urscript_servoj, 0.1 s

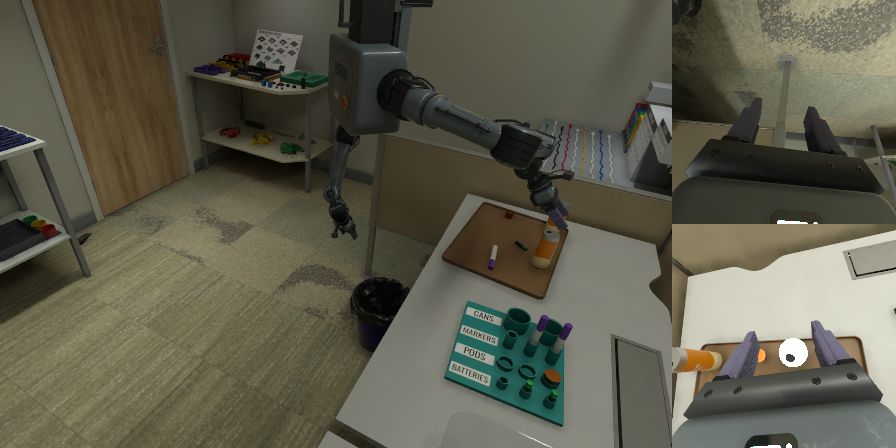R joints 80 70 -98 108 -67 -53 -11, 517 -490 917, 50 -50 -71, -71 -70 0, 73. L joints 8 19 -125 58 34 -61 131, 69 224 441, 42 28 -87, -56 83 0, 60. Torso joints 405. Base. Camera -517 -1295 1581, 27 79 -56, 96 -29 4
servoj([1.4010, 1.2132, -1.7061, 1.8916, -1.1753, -0.9257, -0.1847]) # right
rq_move(56) # right
servoj([0.1323, 0.3369, -2.1787, 1.0042, 0.5959, -1.0716, 2.2834]) # left
rq_move(92) # left
set_torso([0.405])
set_base([0.000, 0.000, 0.0000])

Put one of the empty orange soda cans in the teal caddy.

servoj([1.3905, 1.2137, -1.7115, 1.8895, -1.1548, -0.9326, -0.1938]) # right
servoj([0.1326, 0.3374, -2.1792, 1.0052, 0.5965, -1.0721, 2.2831]) # left
set_base([0.000, 0.000, -0.0001])
